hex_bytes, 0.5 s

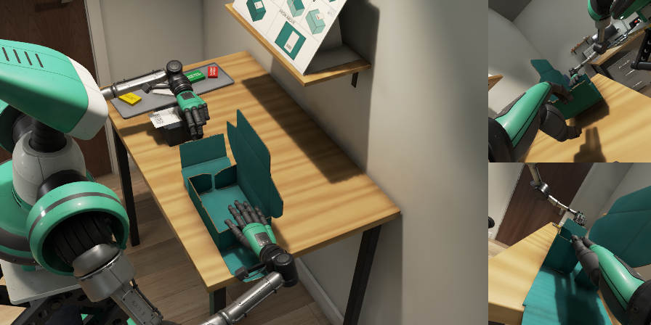R 16 1243 1079, -32 82 47, -28 -55 78, 28, tips 52 105 74, 27 143 97, 4 153 102, -17 145 97, -40 124 84. L -126 1155 1420, 24 81 -53, -33 58 74, 55, tips 15 -12 125, 24 -82 125, 6 -82 125, -10 -40 66, -21 -40 59. Base. Camera 1255, 1 66 75, 100 -2 0

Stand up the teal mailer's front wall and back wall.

800800800800800800B457F17FB7FE8008008008008008008008008007F87FC80480055B9C48608078006DC800800800800800800800800800800800800800800800800802803
